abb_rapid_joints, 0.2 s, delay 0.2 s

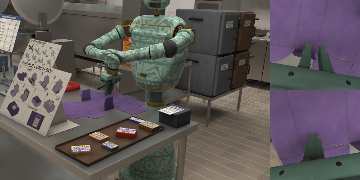R joints 63 29 -82 111 87 -99 19, 399 -52 953, 14 16 -98, 99 1 14, 0. L joints 87 22 -99 79 114 -77 -13, 515 59 986, 1 -23 -97, -100 1 -1, 16. Torso joints 416. Base. Camera 1675 1295 1498, -72 -64 -28, -67 74 4
T_ROB_R: MoveAbsJ [63.3,28.6,-81.8,111.4,86.7,-99.0,19.4], vmax, fine, tool0;
T_ROB_R: g_MoveTo 0.0;
T_ROB_L: MoveAbsJ [86.6,21.9,-99.0,79.4,114.4,-77.4,-12.8], vmax, fine, tool0;
T_ROB_L: g_MoveTo 16.0;
Set_torso [416.3];
Set_base [0.0,0.0,0.0];

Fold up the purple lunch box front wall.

T_ROB_R: MoveAbsJ [42.6,40.1,-87.4,137.3,43.5,-85.0,25.0], vmax, fine, tool0;
T_ROB_L: MoveAbsJ [78.0,25.9,-94.5,86.4,107.9,-63.9,-16.9], vmax, fine, tool0;
T_ROB_L: g_MoveTo 31.9;
Set_base [0.1,0.0,0.0];
